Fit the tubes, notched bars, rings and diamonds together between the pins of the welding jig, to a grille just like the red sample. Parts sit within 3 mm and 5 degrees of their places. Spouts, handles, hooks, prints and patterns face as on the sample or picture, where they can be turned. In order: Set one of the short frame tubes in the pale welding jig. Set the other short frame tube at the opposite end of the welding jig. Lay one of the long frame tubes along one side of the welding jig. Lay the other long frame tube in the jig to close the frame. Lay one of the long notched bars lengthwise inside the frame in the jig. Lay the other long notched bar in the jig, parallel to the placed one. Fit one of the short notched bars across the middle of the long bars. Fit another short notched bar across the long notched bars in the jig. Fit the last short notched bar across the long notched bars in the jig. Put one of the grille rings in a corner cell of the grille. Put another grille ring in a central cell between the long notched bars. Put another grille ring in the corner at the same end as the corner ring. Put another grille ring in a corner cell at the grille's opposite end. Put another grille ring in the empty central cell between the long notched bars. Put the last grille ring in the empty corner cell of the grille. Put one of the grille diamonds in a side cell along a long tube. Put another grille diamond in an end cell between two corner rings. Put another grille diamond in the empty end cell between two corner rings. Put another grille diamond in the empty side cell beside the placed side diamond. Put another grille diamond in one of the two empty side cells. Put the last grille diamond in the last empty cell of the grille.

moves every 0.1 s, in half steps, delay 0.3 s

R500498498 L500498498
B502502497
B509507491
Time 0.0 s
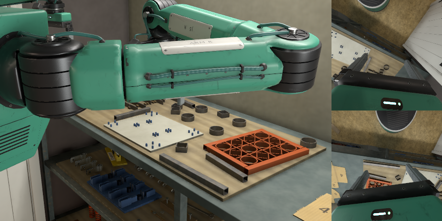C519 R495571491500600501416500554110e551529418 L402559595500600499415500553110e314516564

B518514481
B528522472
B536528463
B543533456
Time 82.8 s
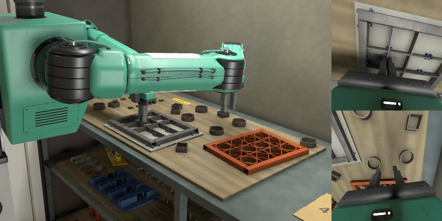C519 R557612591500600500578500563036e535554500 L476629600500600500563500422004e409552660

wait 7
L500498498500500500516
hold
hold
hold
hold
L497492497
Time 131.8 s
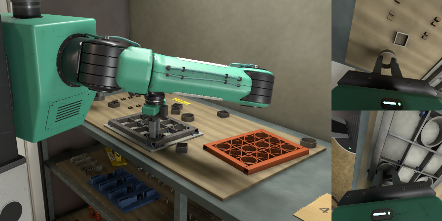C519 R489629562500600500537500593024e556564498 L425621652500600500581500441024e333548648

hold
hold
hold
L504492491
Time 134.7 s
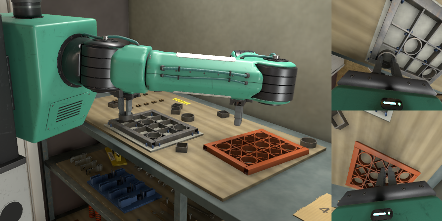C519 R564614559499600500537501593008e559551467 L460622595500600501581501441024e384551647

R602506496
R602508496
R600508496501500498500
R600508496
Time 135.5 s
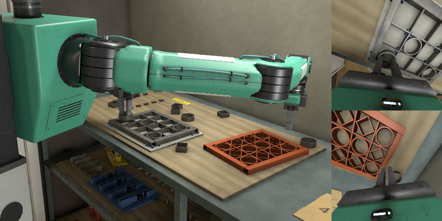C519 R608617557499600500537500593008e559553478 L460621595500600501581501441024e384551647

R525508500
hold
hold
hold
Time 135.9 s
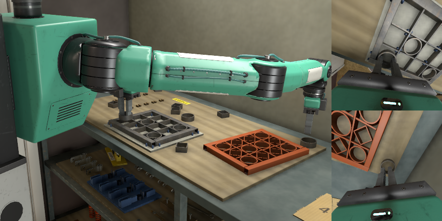C519 R622620557499600500537500593008e559555488 L460622595500600501581501441024e384551647

hold
hold
hold
R494496501 L496498501
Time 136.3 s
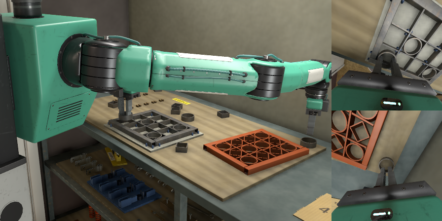C519 R623621557500600500537500593008e558556490 L460621595500600501581501441024e384551647

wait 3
L498500500
L497502503
L497504503
L496506501
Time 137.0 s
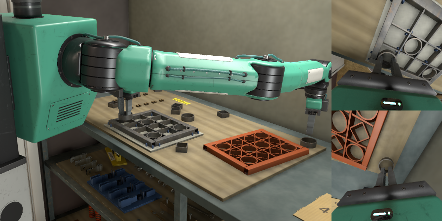C519 R623621557500600500537500593008e559556490 L459621595500600501581501441024e384551647

L496508499
L498510499
L498510499
L498510499
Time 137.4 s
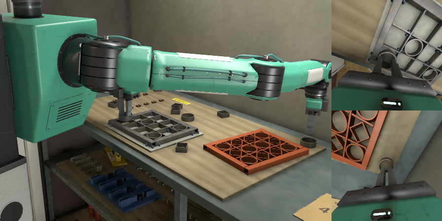C519 R623621557500600500537500593008e559556490 L459623596500600501581501441024e384552647

L496508499
L496508501
L498510500
L498510499
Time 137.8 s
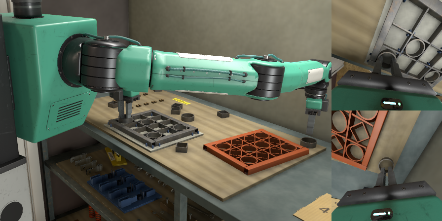C519 R623621557500600500537500593008e559556490 L459625596500600501581501441024e384553647

L498508499
L498508499
L498508499
L498506499
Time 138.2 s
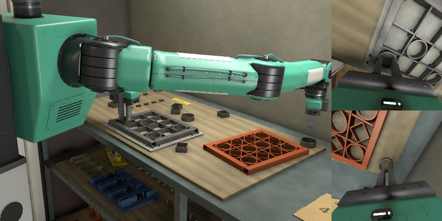C519 R623621557500600500537500593008e559556490 L459627596500600501581501441024e384554647

L498504500
hold
hold
R497506497 L498500500500500498490
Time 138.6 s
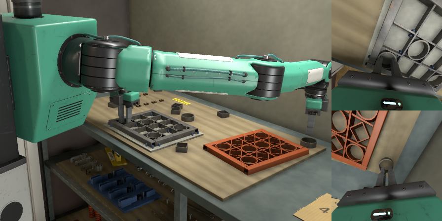C519 R623621557500600500537500593008e559556490 L459629596500600501581501441024e384555647

R499518494 L498500500500500498490
R499528496 L496500499500500500491
R498532499
R498530499 L498498499
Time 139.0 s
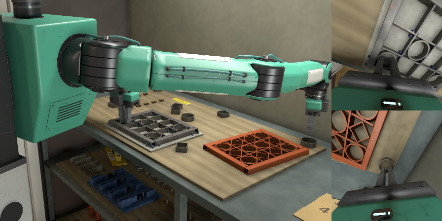C519 R623622557500600500537500593008e558556490 L459629596500600500581500441014e384556647

R498522499 L498496500
R496512501 L498490500
R496504499500500500519 L498482499
R496500499 L498468499
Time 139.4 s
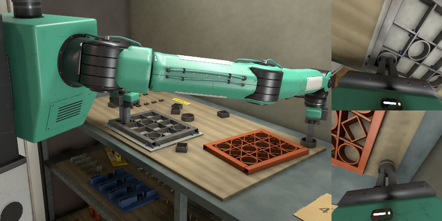C519 R623629556500600500537500593008e558559491 L459630596500600500581500441009e384556647

L496456501
L492460516
L486472536
L477478559
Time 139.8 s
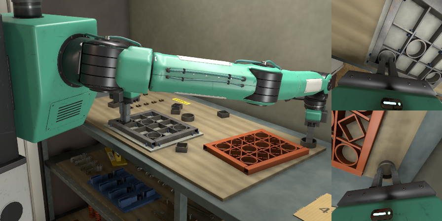C519 R623630556500600500537500593024e558560491 L459625596500600500581500441009e384554647

L471478577e441482512
R496492499 L466476591e431478513
R498484499e500492508 L464476597e430480509
R498472499 L463478600
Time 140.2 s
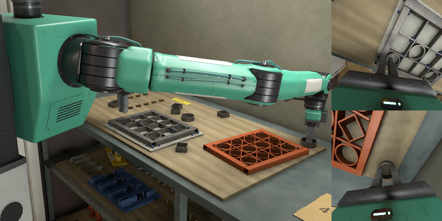C519 R623630556500600500537500593024e558560491 L456619604500600500581500441009e378550649

R498458499 L465478601
R496458499 L464484597
R498462499 L464486599
R498472499 L463488600
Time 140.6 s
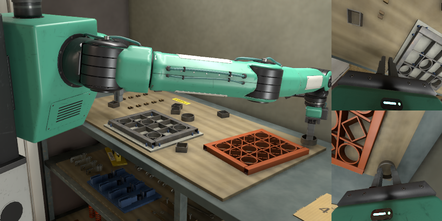C519 R623627557500600500536500593024e558558491 L450614625500600500581500441009e362546651

R498482499 L464492597
L467496586
L474498572
R498496499 L480502552
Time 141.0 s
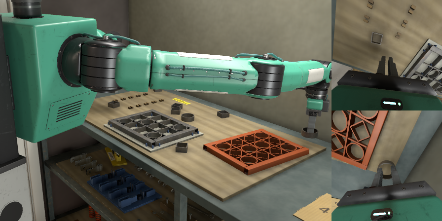C519 R623621556500600500537500593024e559555490 L443612643500600500581500441009e351545651

L486504534e500498498
L492504516
hold
hold
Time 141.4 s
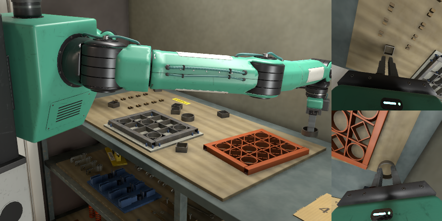C519 R623620556500600500537500593024e559555490 L438612660500600500581500441009e345545650

L498498499
R494496499
R478490503
R460486506
R437484511
R419484514
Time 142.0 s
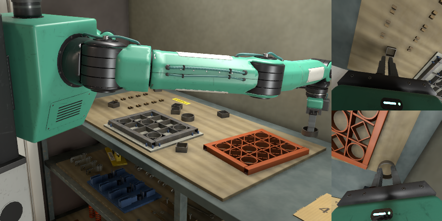C519 R623620556500600500537500593024e559554489 L437613661500600500581500441009e345545650

R403484517
R398484519
R394486520
R394488520
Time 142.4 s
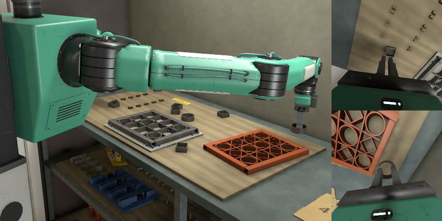C519 R612618559500600500537500593024e559553482 L437613661500600500581500441009e345545650

R394490520
R394490520e501494504
R394492520
R394492522
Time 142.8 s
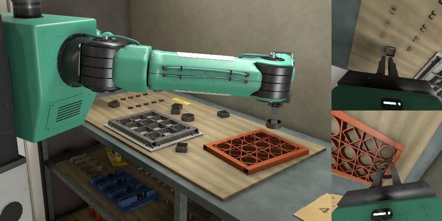C519 R593615562500600500537500593024e559552475 L437613661500600500581500441009e345545650

R396496519
R396496519
R396498519
R396500519
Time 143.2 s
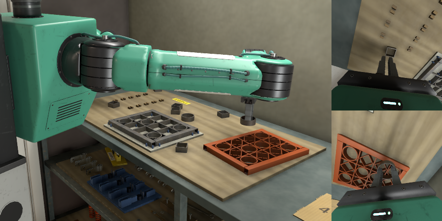C519 R569614567500600500537500593024e559552475 L437613661500600500581500441009e345545650

R396502519e500502541
R396502519
R396504519
R396506519
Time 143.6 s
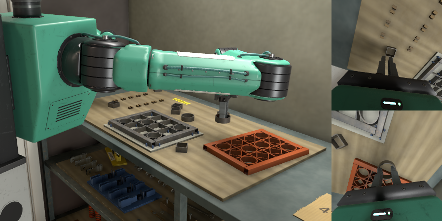C519 R548614572500600500537500593024e559553479 L437613661500600500581500441009e345545650

R396506519
R396508519
R398510519
R399510518
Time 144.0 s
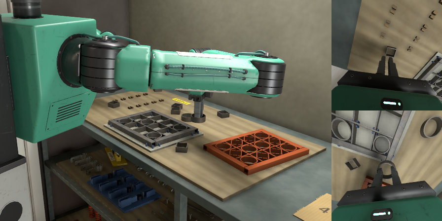C519 R526615576500600500537500593024e559554489 L437613661500600500581500441009e345545650

R410510518e480512571
R425512514e482508560
R447512509500500500500
R462510505
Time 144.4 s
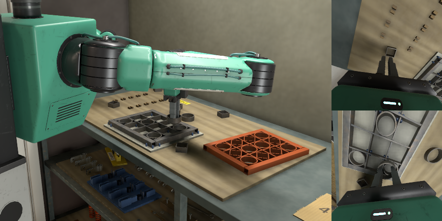C519 R505618580500600500537500593024e556557503 L437613661500600500581500441009e345545650

R482506500
R493502498
hold
hold
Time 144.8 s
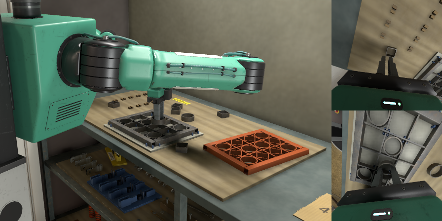C519 R493620583500600500537500593024e553559513 L437613661500600500581500441009e345545650

hold
hold
R501498498
hold
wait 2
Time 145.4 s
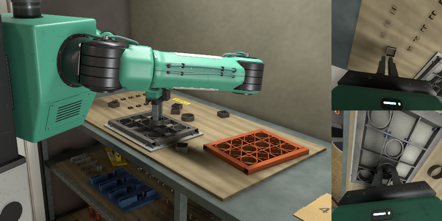C519 R491621583500600500537500593024e553560514 L437613661500600500581500441009e345545650

R500500498
R499502496
R499504496
R500506498
R500508498
R500510498
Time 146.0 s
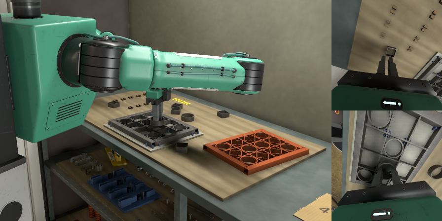C519 R492621583500600500537500593024e553560513 L437613661500600500581500441009e345545650

R500510498
R500508498
R500508498
R500510498
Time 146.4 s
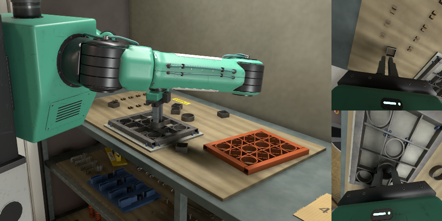C519 R492623583500600500537500593024e552561513 L437613661500600500581500441009e345545650

R500510498
R500508498
R500508498
R500508498
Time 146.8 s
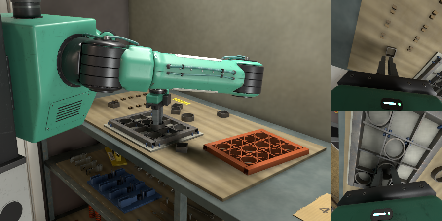C519 R492625583500600500537500593024e552562513 L437613661500600500581500441009e345545650

R500508498
R500506498
hold
R500500498
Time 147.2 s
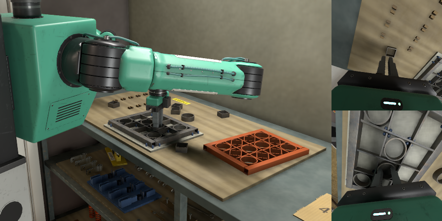C519 R492628583500600500537500593024e552563513 L437613661500600500581500441009e345545650

hold
hold
R500498498500500500490
R500498498500500500490
R500498498500500500490
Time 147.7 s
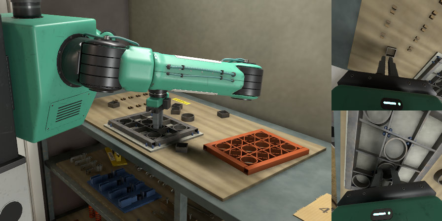C519 R492629583500600500537500593024e552564513 L437613661500600500581500441009e345545650

R498500499500500500495
hold
hold
R499496496
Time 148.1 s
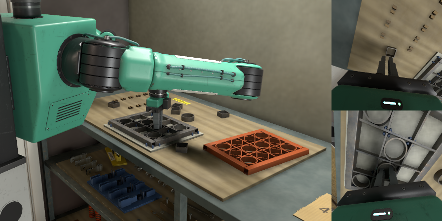C519 R492629583500600500537500593009e552564513 L437613661500600500581500441009e345545650

R499490496
R501480498
R500468500
R500456502
R511458512
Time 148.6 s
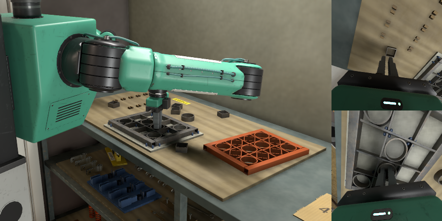C519 R492628583500600500537500593009e552563513 L437613661500600500581500441009e345545650

R525466525
R540474546
R550478560
R561484572
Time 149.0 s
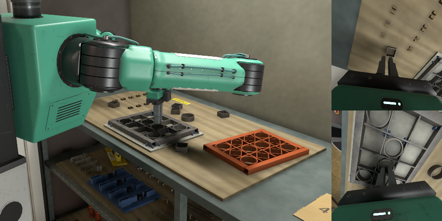C519 R493621584500600500537500593009e553560513 L437613661500600500581500441009e345545650

R566488577
R566494579
R566502577e481494542
R558510568
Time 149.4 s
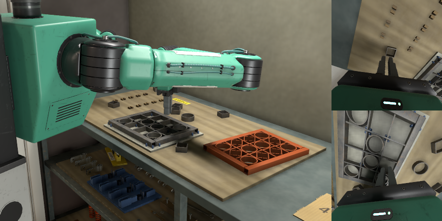C519 R503616596500600499537501593009e552557517 L437613661500600500581500441009e345545650

R549516556
R535522541
R523522527
R512514514
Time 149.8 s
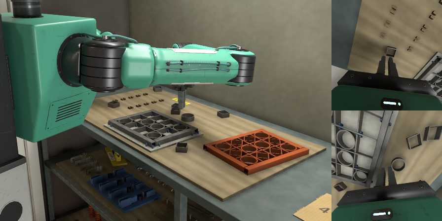C519 R516616612499600499537501593009e548556525 L437613661500600500581500441009e345545650

hold
hold
hold
R501508496
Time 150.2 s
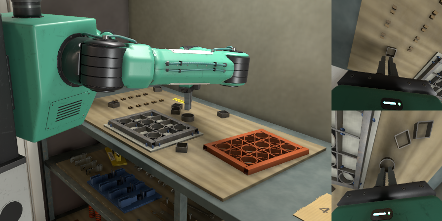C519 R522621619500600499537501593009e545558529 L437613661500600500581500441009e345545650

R503518495
R501528496
R500532498
R499532496
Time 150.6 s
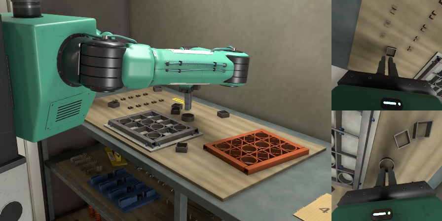C519 R522621619500600500537500593009e545558529 L437613661500600500581500441009e345545650

R499524496
R500514498
R500508498502500500518
R500502498
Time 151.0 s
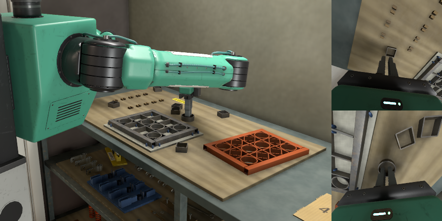C519 R522628619500600499536501593009e545561529 L437613661500600500581500441009e345545650

hold
hold
hold
R500492498
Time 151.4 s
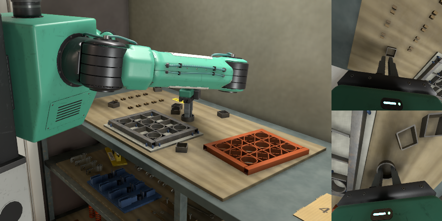C519 R522630618500600500537500593024e545563529 L437613661500600500581500441009e345545650

R500484498
R500472498
R500464498
R500460498
R500464498
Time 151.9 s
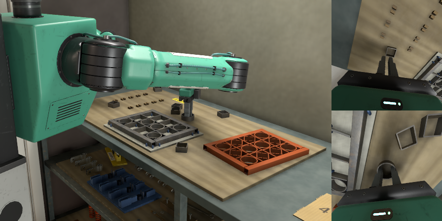C519 R522629619500600500537500593024e545562529 L437613661500600500581500441009e345545650

R500472498
R500482498
R500490498
hold
